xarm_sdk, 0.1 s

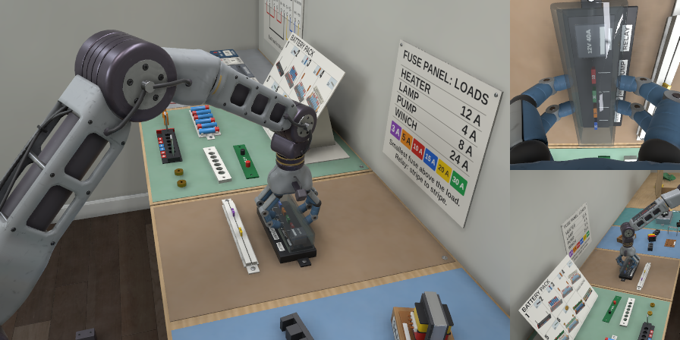R 847 -356 37, 1 0 -100, -48 88 -1, 51, tips 19 -35 138, 18 32 132, -18 33 132, -18 -34 132. Base. Camera 13 -491 681, 83 21 -52, 24 -97 -1
arm.set_servo_cartesian([846.9, -355.8, 36.6, -179.4, 0.6, -151.4])
arm.set_gripper_position(344)
arm.move_thumb(18.6, -34.7, 138.4)
arm.move_index(18.4, 32.2, 132.1)
arm.move_middle(-18.4, 32.7, 132.1)
arm.move_ring(-18.4, -34.1, 131.9)
base.move(0.0, 0.0, 0.0)

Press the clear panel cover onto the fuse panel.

arm.set_servo_cartesian([847.8, -355.4, 40.6, -179.4, 0.5, -151.2])
arm.set_gripper_position(240)
arm.move_thumb(18.6, -29.5, 137.7)
arm.move_index(18.4, 23.3, 131.0)
arm.move_middle(-18.4, 23.7, 131.0)
arm.move_ring(-18.4, -24.1, 130.5)
base.move(-0.1, -0.1, 0.0)
